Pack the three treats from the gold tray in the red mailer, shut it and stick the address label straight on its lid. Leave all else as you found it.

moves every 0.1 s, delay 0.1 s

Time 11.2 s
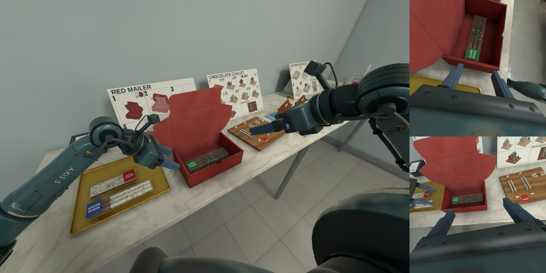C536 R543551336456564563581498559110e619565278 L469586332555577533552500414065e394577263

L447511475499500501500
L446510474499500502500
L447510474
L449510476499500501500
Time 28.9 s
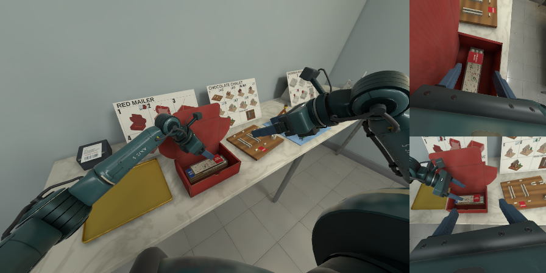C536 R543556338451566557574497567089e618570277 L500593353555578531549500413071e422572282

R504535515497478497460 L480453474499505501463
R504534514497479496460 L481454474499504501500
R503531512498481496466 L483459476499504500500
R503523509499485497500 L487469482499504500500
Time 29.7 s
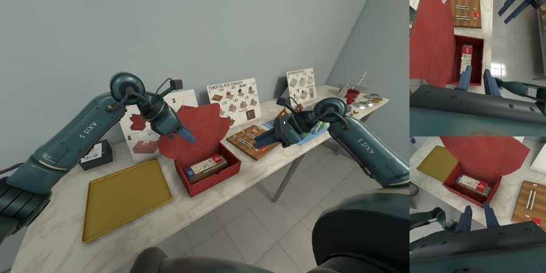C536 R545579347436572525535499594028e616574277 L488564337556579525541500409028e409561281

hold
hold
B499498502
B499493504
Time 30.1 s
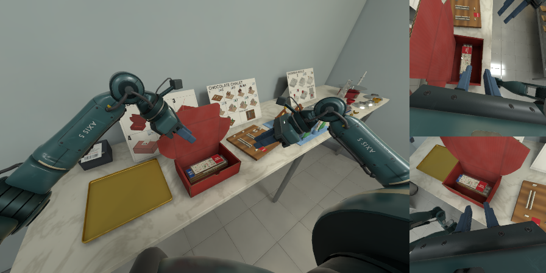C536 R545579347436573525535499594028e616573277 L488564337556579525541500409028e409561281

B498488508
B498483511
B497479513
B496475515
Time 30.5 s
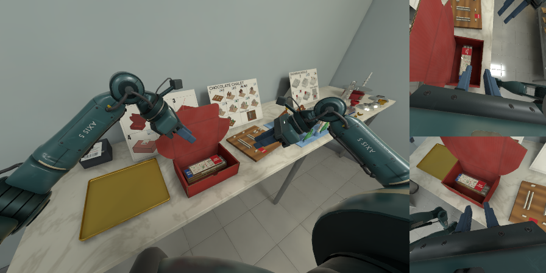C536 R545579347436573525535499594028e615573276 L488564337556579525541500409028e408561281

B496472518
B496469520
B496467522
B495465523
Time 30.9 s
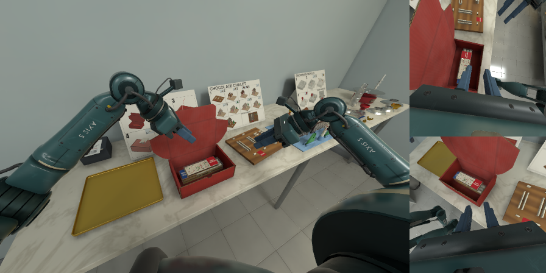C536 R545579347436573525535499594028e615573276 L488564337556579525541500409028e408561281

B495464523
B495463524
B495463524
R500500500 B495464523
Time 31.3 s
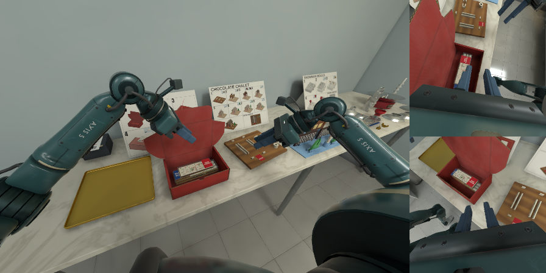C536 R545579347436573525535499594028e614573276 L488564337556579525541500409028e407561281

B496465522
B496468521
B496471519
L499500500 B496474516
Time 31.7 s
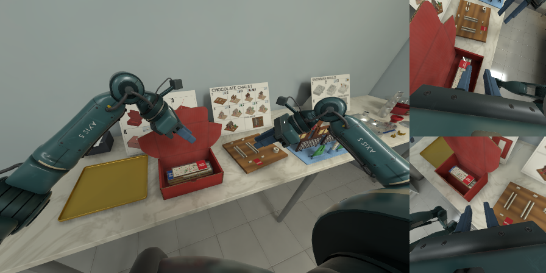C536 R545579346436573525535499594028e615573276 L488564337556579525541500409028e408561281

B497478514
B498482512
B498487509
B499491506
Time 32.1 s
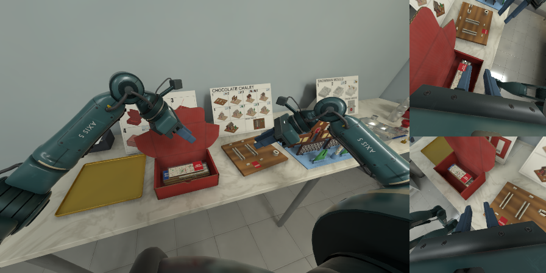C536 R545579347436573525535499594028e615573276 L488564337556579525541500409028e408561281

hold
hold
hold
hold
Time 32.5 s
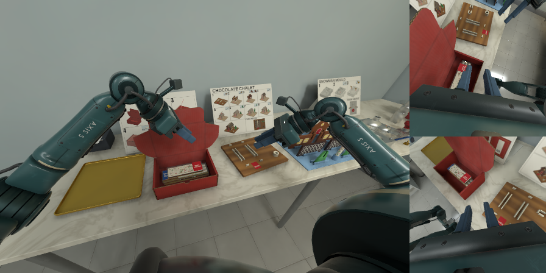C536 R545579347436573525535499594028e616573277 L488564337556579525541500409028e409561281

hold
hold
hold
R498498503500498500500 L486496501500501500500
R496497507500496499500 L469492502
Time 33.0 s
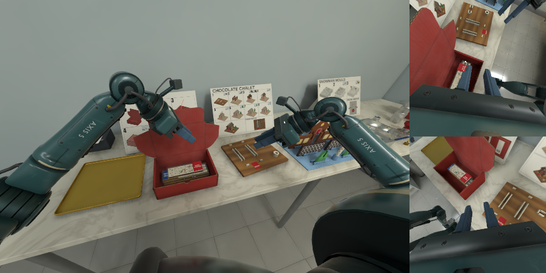C536 R545579347436573525535499594028e616573277 L488564337556579525540500408028e409561281

R493495511499494499500 L453489503500502500500
R491494513499492499500 L446489504500503501500
R489495516500491498500 L452495506500504501500
R486496519500491498500e480502532 L462502509499503501500
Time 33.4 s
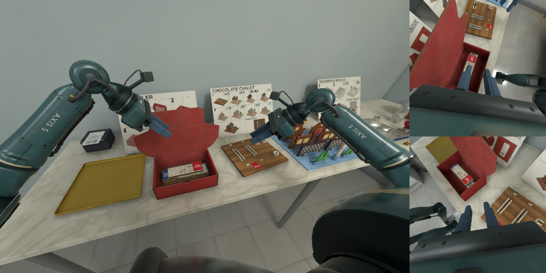C536 R542576352435574517525499597028e616567284 L467559339557579523537500407028e400559276

R483496520500490498500 L468507511499503501500
R478496523500488498500 L466510514500503501500
R472495530500485497500 L459514518500504500500
R467494535500482496500 L453517521499504501500
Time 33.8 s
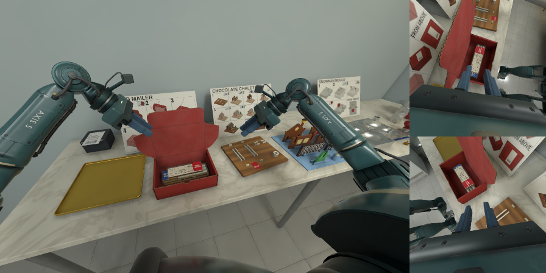C536 R533575361436576505507499600028e605569299 L451563344557580520533500405028e395558274

R465494537501481495500 L451519523500504501500
R468494534501482496500 L456517520500504501500
R476495525501487497500 L468513514500503501500
R486497515501492498500 L481508509500502501500
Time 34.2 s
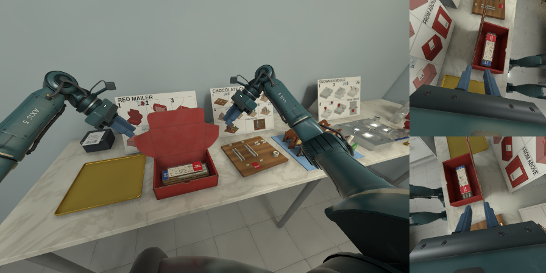C536 R519573376441580487479500598028e580563319 L432570353558580515527499404028e396555274

R495499507 L492503504
R499500502 L498500502
hold
hold
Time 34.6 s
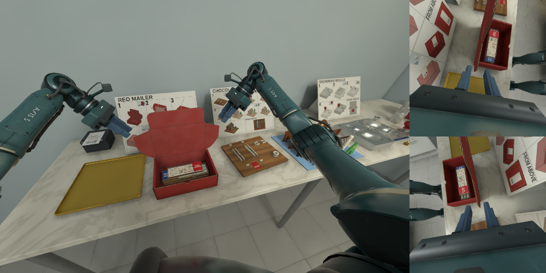C536 R516573379443581485475500597028e573559323 L428572355557581514525500403028e397553276

R498503500 L503503501
R495507499 L505507501
R491513498 L509514502
R488518497 L513519503
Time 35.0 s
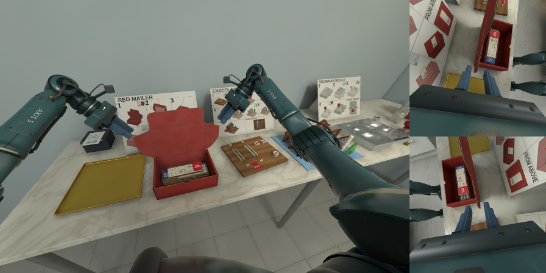C536 R515575378443581485475500597028e573560323 L430574356557581515525500403028e397553276

R486520496 L514521504
R487518496500500500497 L513519503500500500497
R492512497 L509513502
R496506499500500500497 L504506501500500500497
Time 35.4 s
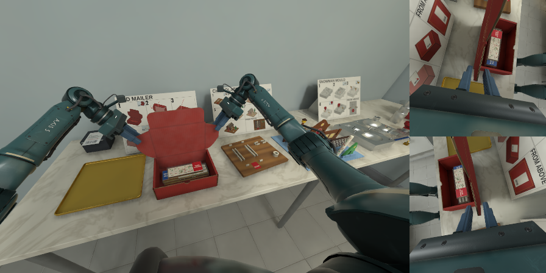C536 R509583377443581485475500597025e572564322 L435582357557581514525499403025e399558276

hold
R500501500500501500497 L500500500500499500497
hold
R500500500500501500497 L500500500500499500497
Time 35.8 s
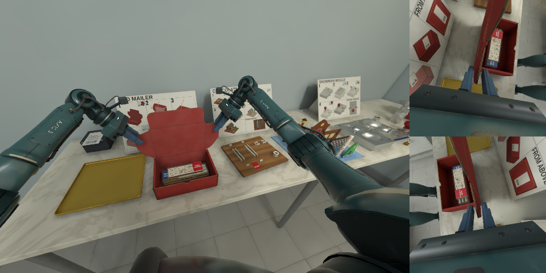C536 R509584376443581486476500597019e572565322 L436583357557581515526499403019e400559276

hold
R500500499500501500497 L500500499500499500497
R500500497500506500500 L501500498500494500500
R500500495500513501497 L502500496500487500497e490514489
